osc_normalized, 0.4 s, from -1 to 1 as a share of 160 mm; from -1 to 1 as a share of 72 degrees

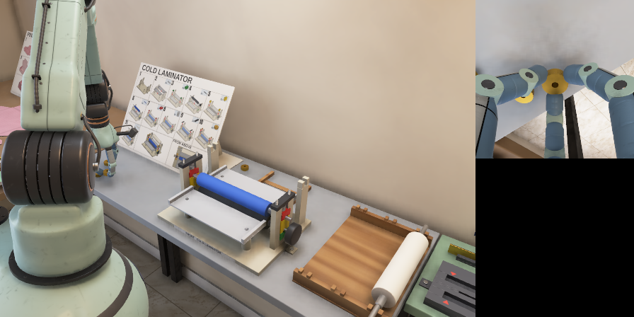R 273 364 42, 0 1 -100, -94 -34 0, 19, tips 0 -16 147, 15 9 147, -16 9 147. Base. Camera -254 -571 644, 67 55 -49, 63 -77 0

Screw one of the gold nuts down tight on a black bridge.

[0.093, -0.361, 0.435, -0.001, 0.003, -0.047, 0.94, 0.000, 0.000, 0.000, -0.008, -0.007, -0.006, 0.007, -0.007, -0.004, 0.000, 0.000, 0.000]
